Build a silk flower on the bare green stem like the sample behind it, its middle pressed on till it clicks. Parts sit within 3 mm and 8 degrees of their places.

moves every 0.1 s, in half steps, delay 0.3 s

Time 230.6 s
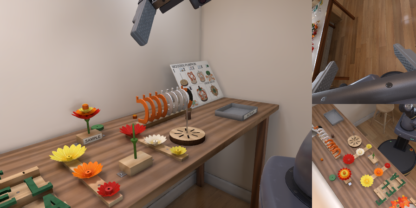C515 R509492303484559421419538545110e583422307

hold
R496504511502504501500
R486514527503512502500
R477526547505522503500
R470534561507530504500
R468540569509534505500
R467542574510534506500
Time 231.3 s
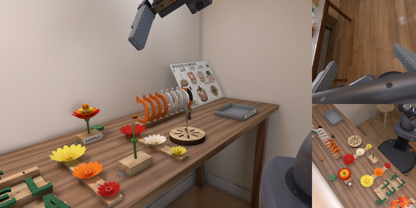C515 R507494307478560423422536551110e582422308

R470540577511534504500
R471540578511536504500
R474540578510536506500
R476538579510534506500
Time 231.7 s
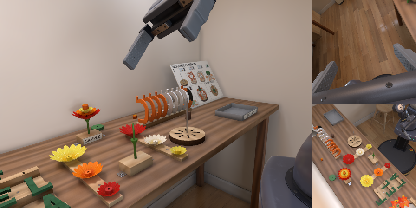C515 R499502322458564435436529571110e577422310

R477538582511534504500
R479538581511536502500
R483536583510536503500
R483534586511536504500
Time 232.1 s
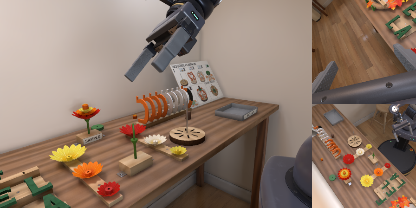C515 R493511340440565454456521587110e572421315

R486532585512536503500
R488530586511536502500
R491528585512536500500
R491526585512536500500
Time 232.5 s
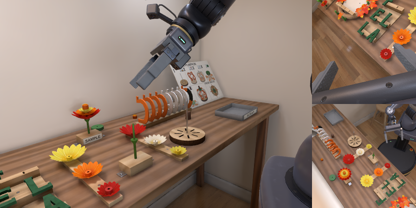C515 R489519358429566477481514597110e567422321

R491524585512534500500
R493524585510534499500
R496520572508530498500
R496514556507524500500
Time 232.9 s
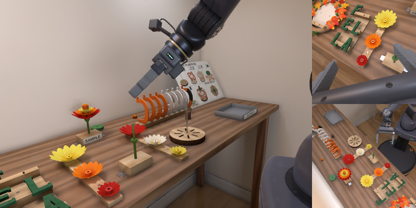C515 R487525377426567502508506600110e562423329

R497506536504516500500
R501502514
hold
hold
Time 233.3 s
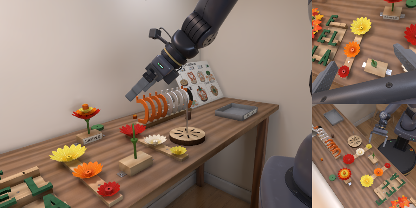C515 R486530392429567520528501596110e558425335

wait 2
R498510515500502500460
R496524533500504500460
R497540552500506500460
R497552566500508500460
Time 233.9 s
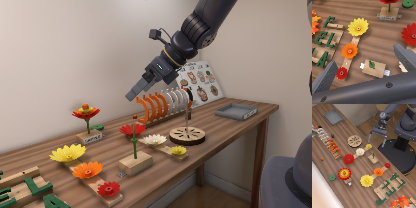C515 R486530393429567521529500596110e558425336

R495560579500510500460
R494564583499512497460
R494566583499514497460
R497564582501516498463
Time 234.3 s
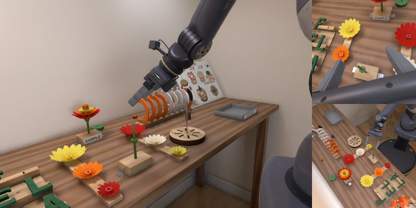C515 R485538403430567524533501594078e552430348

R497564582500516500500
R496564584498514499500
R495564581499512497500
R496558577501510498500
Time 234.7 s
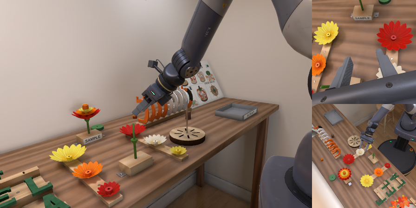C515 R484553422434568531542501591042e545441365

R497548563500508500500
R498534546500506500500
R500516523
hold
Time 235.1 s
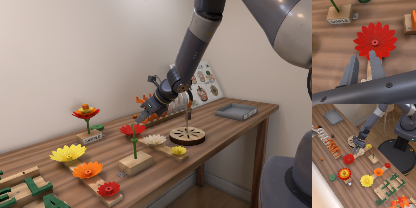C515 R482567440437569536550501587023e540455378

R501498498
hold
hold
hold
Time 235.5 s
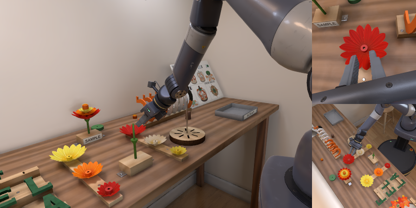C515 R482572446438569537552501585023e539461383

hold
R501496498
hold
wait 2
R487506506
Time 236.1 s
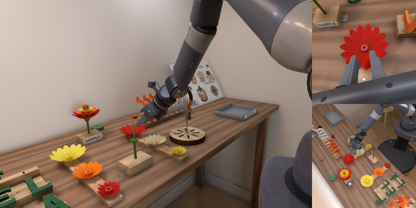C515 R482572446438569537552501585023e539461383

R473514514
R464520521
R462522524
R468526518
R478528513
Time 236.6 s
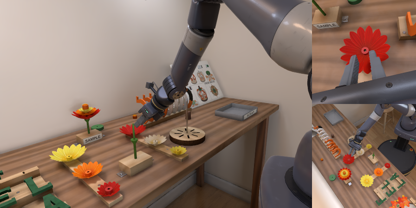C515 R479573448438569537552501585023e537463384

R490524505
R497516501
R501508498
R501502498
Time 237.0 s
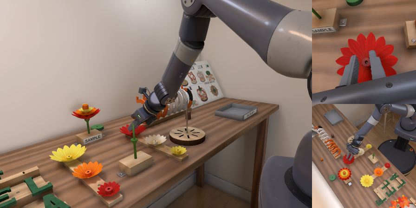C515 R472579452438570537552501585023e533471386

R501502498500502500500
hold
hold
R501502498500500500497
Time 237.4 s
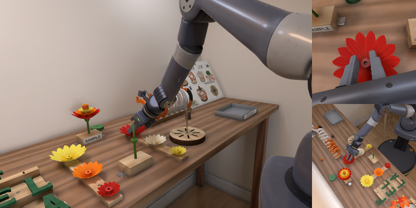C515 R471581452438569537552501585023e532473387

hold
R501502498500500500496
hold
R501500498500500500497
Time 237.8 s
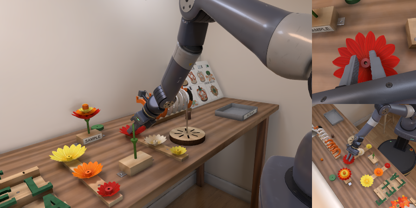C515 R471581452438569538553501585023e532473387

hold
hold
hold
hold
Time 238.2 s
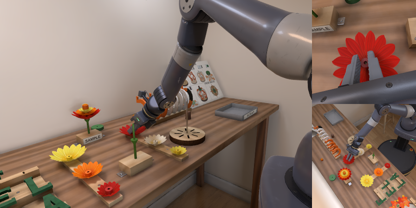C515 R471582452438569538553501585017e532473387

hold
R501486498
R501470494
R505454477
R507448457
R508444440
R511440427
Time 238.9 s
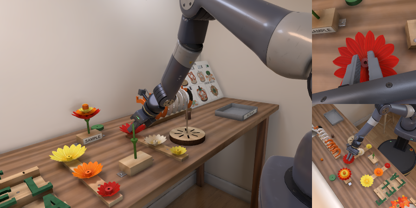C515 R471579452438569538553501585017e533471386

R512440418
R511442416
R512444414
R513446412
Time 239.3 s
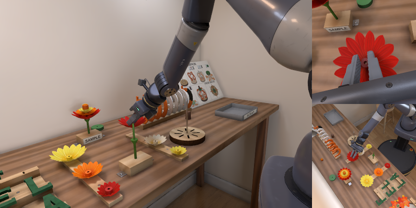C515 R473567439438569538553501585016e535457377

R513450412
R513450409
R513456409
R511466416
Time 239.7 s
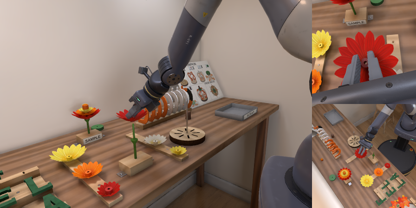C515 R476555421438569538553501585016e538442363

R509482435
R507496457
R503506479
R501510491500500500497
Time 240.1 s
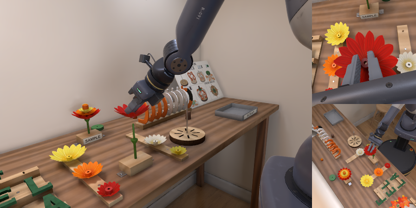C515 R479545401438569538553501585016e544432347

R500508496501500498496
R501502498500498500509
hold
R502500501500500500497
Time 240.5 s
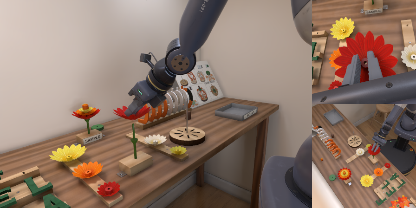C515 R480546395439569538553501585016e544431344

R500500500500500500496
R500498500500500500509
hold
hold
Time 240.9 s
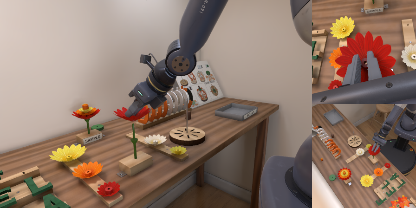C515 R480546395439569538553501585015e544431345

hold
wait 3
R502502501
hold
hold
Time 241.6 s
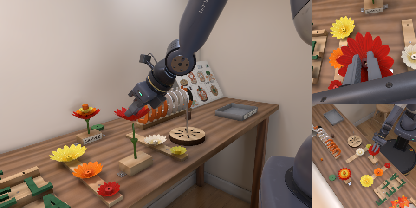C515 R480546395439569538553501585014e544431345

R501498498
hold
hold
R500504500
R502508501
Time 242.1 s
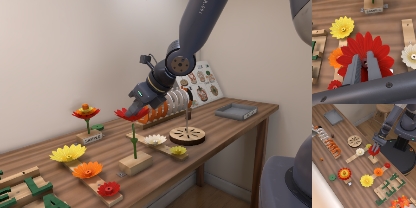C515 R480546395439569538553501585014e543431345

R502510501500502500500
R503512499
R501514498
R500516500
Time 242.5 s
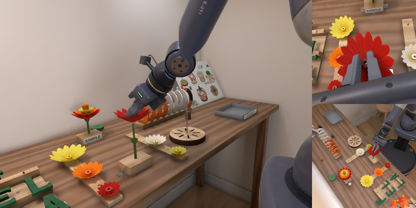C515 R480547395439569538553500585014e543432345

R503530499498502499500
R502546501
R503550499498502499509
R500544500500504500500
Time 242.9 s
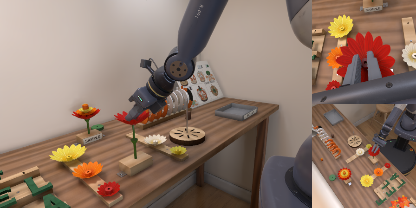C515 R480549395439569539553500584015e541433347

R500526500
R501510498500500500510
R501502498500500500507
hold
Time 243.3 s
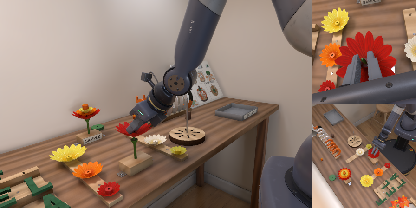C515 R480558395440569539555501584015e534439354

hold
hold
hold
hold
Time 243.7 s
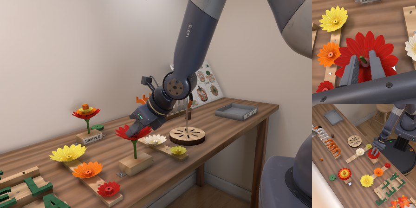C515 R480561395440569540556501583022e533440354

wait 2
R502482501
R502464501
R503452499
R501450498
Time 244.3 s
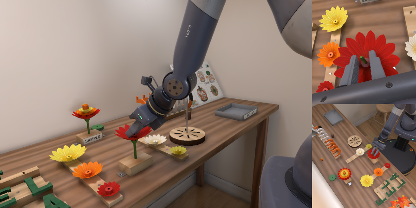C515 R480561395440569540556501583022e533440354

R496460495
R487474490496500500500
R476488481491500499500
R470496472489502498500
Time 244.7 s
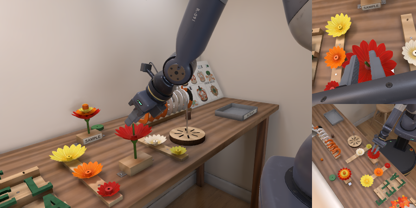C515 R480551395440569540556501583022e539434348

R469502470489504496500
R468506471487506494500
R472510474488508493500
R475512476491510492500
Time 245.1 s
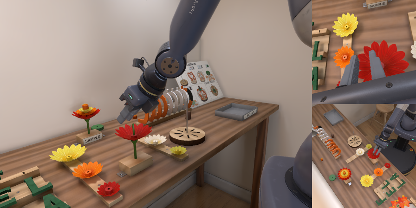C515 R474548391441573536557505582022e540432344

R475514476494510491500
R475514476496510491500
R477516477500512493500
R478516478503514495500
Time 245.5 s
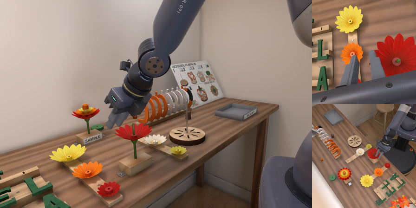C515 R468551385448579533562509578022e536433341

R477518479505516496500
R479518480505516499500
R481522481507514500500
R481522481509514501500
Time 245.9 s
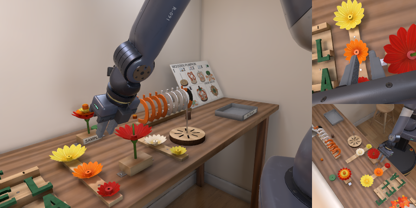C515 R463554380456581538570505572022e530435338

R482528480510514503500
R482532480509512505500
R484536484510512506500
R487540487509512508500
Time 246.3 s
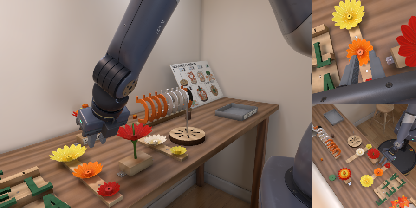C515 R458560375461579547577500563022e521439335

R492540490508508507500
R497536493506506506500
R499520497
hold
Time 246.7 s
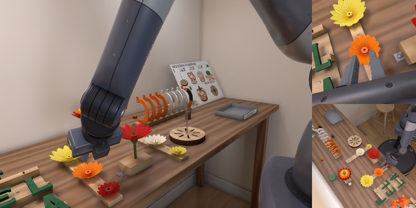C515 R454568372462574556583500557022e511447332

R503498502
hold
R501500503
R494506513
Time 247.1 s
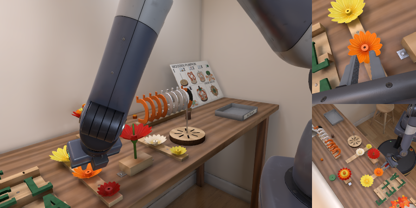C515 R454572371462572558584500555022e506451331

R486512527
R479520534
R477524538
R483528532
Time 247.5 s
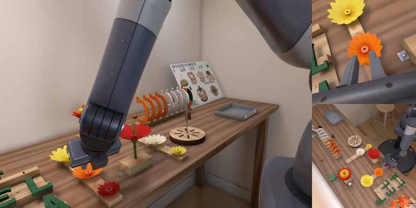C515 R453573373462572558584500555022e506452332

R488526521
R494522510
R501518503
R503510499
